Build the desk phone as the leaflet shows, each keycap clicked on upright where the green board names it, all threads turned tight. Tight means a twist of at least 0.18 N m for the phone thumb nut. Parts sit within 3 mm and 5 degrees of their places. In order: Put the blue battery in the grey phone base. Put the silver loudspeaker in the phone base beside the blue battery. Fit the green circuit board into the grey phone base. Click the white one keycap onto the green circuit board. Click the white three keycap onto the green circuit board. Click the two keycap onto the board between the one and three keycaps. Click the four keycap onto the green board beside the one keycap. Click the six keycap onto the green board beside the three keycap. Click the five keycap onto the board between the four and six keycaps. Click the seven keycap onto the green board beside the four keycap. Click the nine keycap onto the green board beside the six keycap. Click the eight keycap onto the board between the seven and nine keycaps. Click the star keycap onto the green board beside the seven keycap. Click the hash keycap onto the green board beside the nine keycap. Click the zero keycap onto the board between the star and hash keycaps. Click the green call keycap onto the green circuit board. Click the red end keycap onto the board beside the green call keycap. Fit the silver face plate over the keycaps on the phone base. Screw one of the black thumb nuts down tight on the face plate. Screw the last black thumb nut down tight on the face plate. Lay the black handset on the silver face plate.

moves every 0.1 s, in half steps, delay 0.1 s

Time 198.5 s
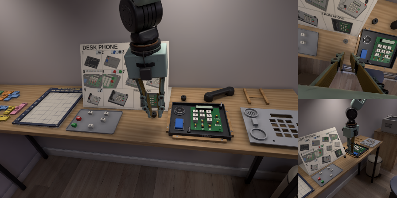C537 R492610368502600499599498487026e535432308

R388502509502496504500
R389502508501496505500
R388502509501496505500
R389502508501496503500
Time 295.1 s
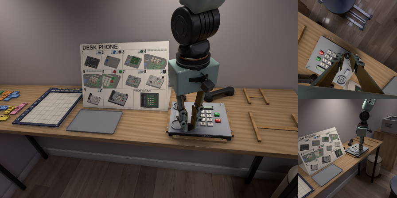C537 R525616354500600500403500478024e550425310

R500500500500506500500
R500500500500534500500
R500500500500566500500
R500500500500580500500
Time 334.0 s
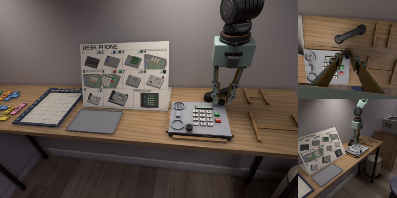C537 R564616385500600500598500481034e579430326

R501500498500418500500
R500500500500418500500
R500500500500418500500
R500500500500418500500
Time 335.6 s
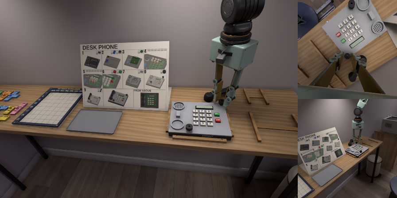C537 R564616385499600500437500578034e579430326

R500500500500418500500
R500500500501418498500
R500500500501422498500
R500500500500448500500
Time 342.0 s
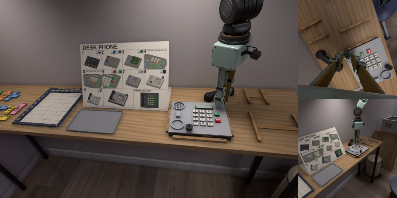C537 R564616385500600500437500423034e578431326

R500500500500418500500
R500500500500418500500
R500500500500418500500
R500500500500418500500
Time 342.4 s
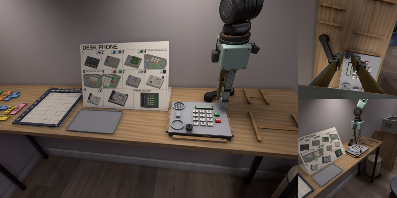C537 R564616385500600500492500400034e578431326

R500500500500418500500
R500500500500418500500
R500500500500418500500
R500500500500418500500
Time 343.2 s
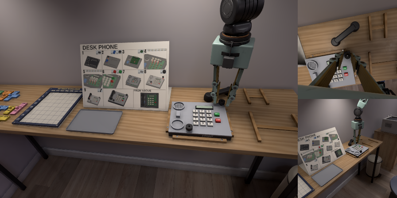C537 R564617385500600500591500458034e578431326

R500500500500418500500
R500500500501418498500
R500500500501418498500
R500500500500418500500
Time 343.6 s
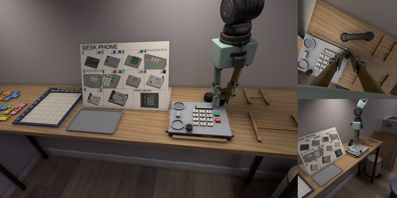C537 R564617385500600501598500518034e579431326

R500500500498418499500
R500500500500418500500
R500500500500418500500
R503500499500418500500
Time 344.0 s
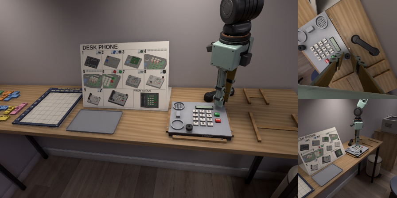C537 R564617385500600500570500571034e578431326

R500500500500418500500
R500500500500418500500
R500500500500418500500
R500500500500418500500
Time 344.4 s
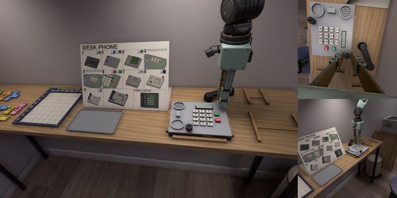C537 R564616385500600500517500599034e579431326

R500500500500418500500
R500500500500418500500
R500500500500418500500
R500500500500418500500
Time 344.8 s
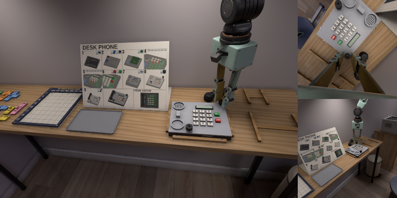C537 R564616385500600500458500591034e579431326

R500500500500418500500
R500500500500418500500
R500500500500418500500
R500500500500418500500
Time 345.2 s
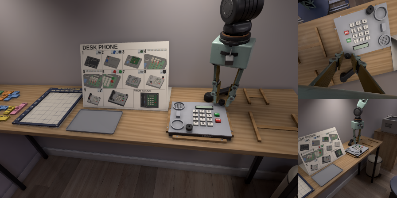C537 R564616385500600499414500550034e579431326

R500500500500420500500
R500500500500444500500
hold
hold
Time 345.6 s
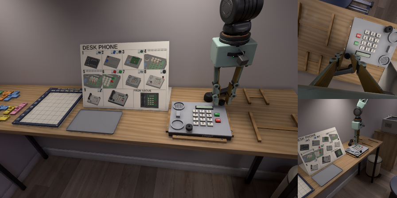C537 R564616385500600499400500505034e579431326

R500500500502502501479
hold
R500500500500500500500
hold
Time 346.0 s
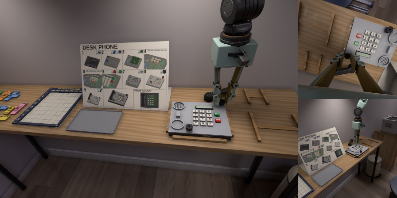C537 R564616385500600500400500505024e579431326

hold
hold
R500500500500502500500
R500500500500528500500
R500500500500560500500
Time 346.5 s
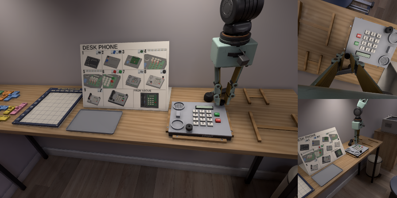C537 R564616385500600500400500505024e579431326

R500500500500578500500
R500500500500582500500
R500500500500582500500
R500500500500582500500
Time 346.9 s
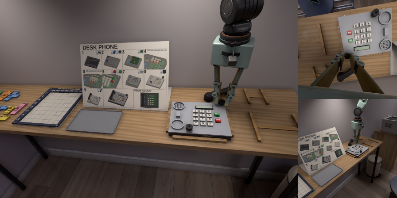C537 R564616385500600500415500553024e579431326

R500500500500582500500
R500500500500582500500
R500500500500582500500
R500500500500582500500
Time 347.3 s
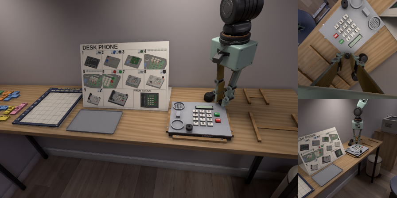C537 R564616385500600500461500592024e579431326

R500500500500584500500
R500500500502584501500
R500500500502582501500
R500500500500582500500
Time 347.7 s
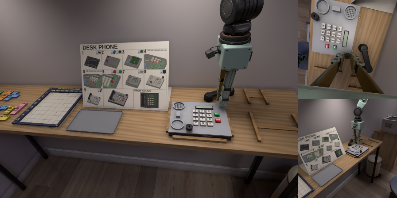C537 R564617385500600500521500598024e579431326

R500500500500582500500
R500500500500582500500
R500500500500582500500
R500500500500582500500
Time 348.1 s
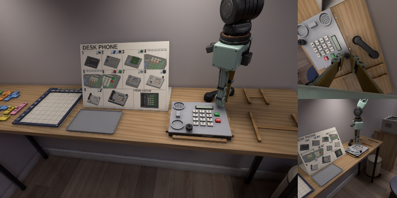C537 R564617385500600500573500568024e578431326

R500500500500582500500
R500500500500582500500
R500500500500582500500
R500500500500582500500
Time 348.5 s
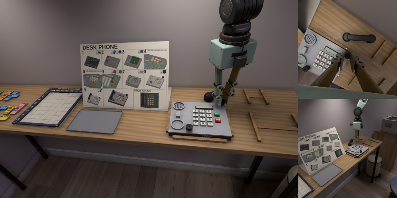C537 R564617385500600500599499514024e578431326

R500500500500582500500
R500500500502582501500
R500500500502582501500
R500500500500582500500
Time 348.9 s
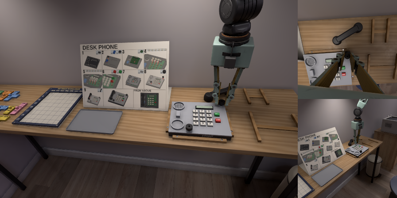C537 R564617385501600500589499455024e578431326

R500500500499582502500
R500500500499584502500
R500500500500582500500
R500500500500582500500
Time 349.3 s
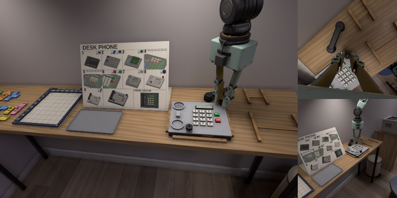C537 R564617385500600500547500412024e578431326

R500500500500582500500
R500500500500582500500
R500500500500582500500
R500500500500582500500
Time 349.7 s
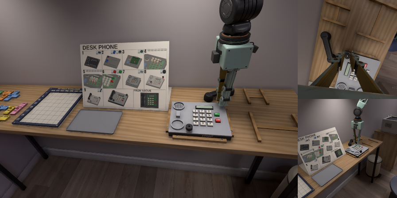C537 R564617385500600499489500401024e578431326

R500500500500584500500
R500500500500582500500
R500500500501582498500
R500500500501576498500
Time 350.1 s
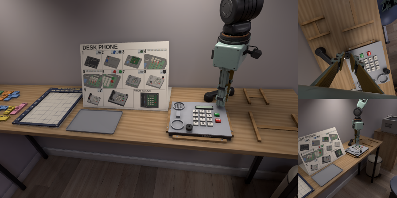C537 R564617385500600499433499425024e579431326

R500500500502548501500
R500500500502518501500
hold
hold
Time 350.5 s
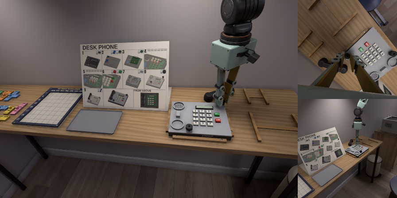C537 R565617385499600500411500455024e579431326

R500500500498500499510
hold
hold
hold
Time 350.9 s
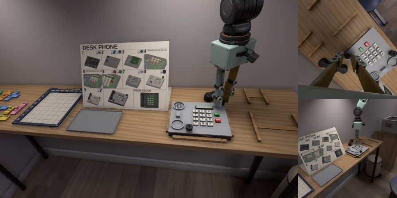C537 R564617385500600499411500455034e579431326

R500500500500494500500
R500500500500466500500
R500500500500434500500
R500500500500420500500
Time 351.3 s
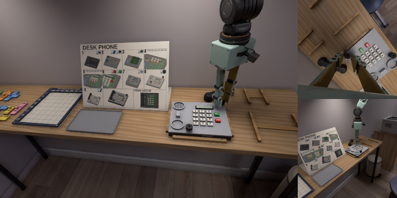C537 R564617385500600499416500446034e579431326

R500500500500416500500
R500500500500418500500
R500500500500418500500
R500500500500418500500
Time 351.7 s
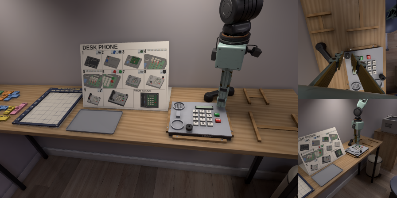C537 R564617385500600500461500408034e578431326

R500500500500418500500
R500500500500418500500
R500500500500416500500
R500500500500418500500
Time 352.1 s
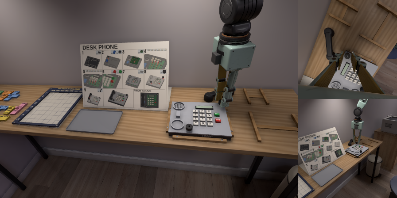C537 R564617385500600500521500402034e578431326

R500500500500418500500
R500500500500418500500
R500500500500418500500
R500500500500418500500
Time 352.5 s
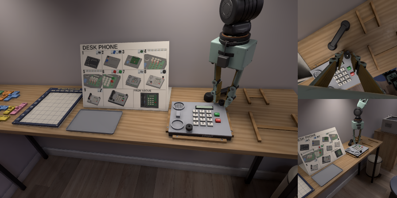C537 R564617385500600500573500432034e578431326

R500500500500418500500
R500500500500418500500
R500500500500418500500
R500500500500418500500
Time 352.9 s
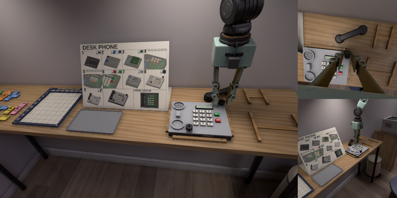C537 R564617385500600500599500486034e578431326

R500500500500418500500
R500500500500418500500
R500500500500418500500
R500500500500418500500
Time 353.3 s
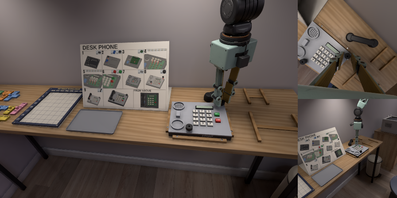C537 R564617385500600500589500545034e579431326

R500500500501418498500
R500500500501418498500
R500500500500418500500
R500500500500418500500
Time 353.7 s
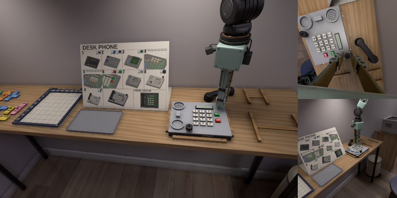C537 R564617385500600501547499588034e578431326

R500500500500418500500
R500500500500418500500
R502500501500418500500
R500500500500418500500
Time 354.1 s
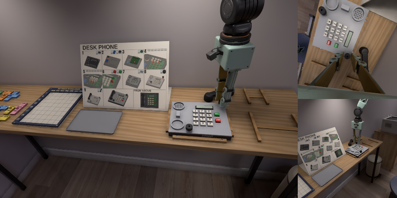C537 R564617385500600500488500599034e579431326

R500500500500418500500
R500500500500418500500
R500500500500418500500
R500500500500418500500
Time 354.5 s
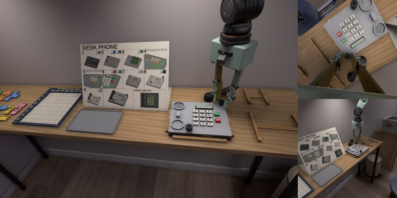C537 R564617385500600500434500575034e579431326

R500500500500418500500
R500500500500418500500
R500500500500428500500
R500500500500458500500
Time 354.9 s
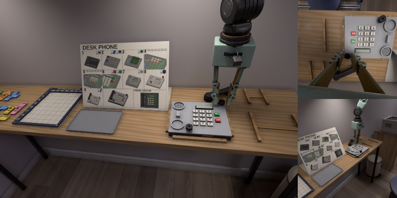C537 R564617385500600500403500523034e579431326

hold
hold
R500500500500502500479
hold
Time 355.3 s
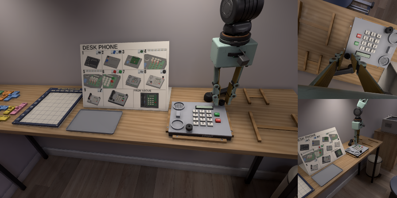C537 R564617385500600500400500505034e579431326

hold
hold
R500500500500510500500
R500500500500540500500
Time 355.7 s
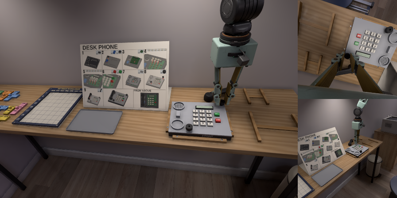C537 R564617385500600500400500505024e579431326

R500500500500568500500
R500500500500582500500
R500500500500582500500
R500500500500582500500
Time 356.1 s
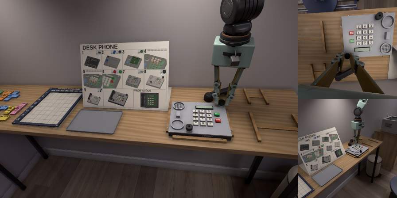C537 R564617385500600500411500546024e579431326

R500500500500582500500
R500500500500582500500
R500500500500582500500
R500500500500582500500
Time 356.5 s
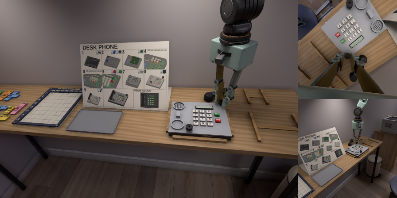C537 R564617385500600500453500588024e579431326

R500500500500582500500
R500500500500584500500
R500500500500582500500
R500500500500582500500
